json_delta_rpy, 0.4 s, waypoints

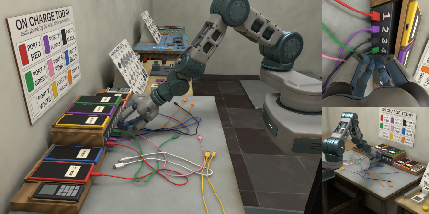R 676 8 50, 76 4 -65, 49 -69 53, 3, tips 0 -12 158, 10 0 160, 0 10 159, -12 0 157. Base. Camera 433 862 530, 11 -90 -42, -99 -12 0

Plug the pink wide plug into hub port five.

{"arm": {"position": {"x": 1.3, "y": -0.8, "z": 0.1}, "rotation": {"roll": 0.1, "pitch": -0.5, "yaw": 0.0}, "grip": 0.00, "thumb": {"thumb_x": 0.0, "thumb_y": 6.5, "thumb_z": -2.9}, "index": {"index_x": -13.2, "index_y": 0.0, "index_z": -7.2}, "middle": {"middle_x": 0.0, "middle_y": -12.5, "middle_z": -6.8}, "ring": {"ring_x": 8.3, "ring_y": 0.0, "ring_z": -4.1}}, "base": {"forward": 0.2, "left": 0.0, "turn_left": 0.0}}
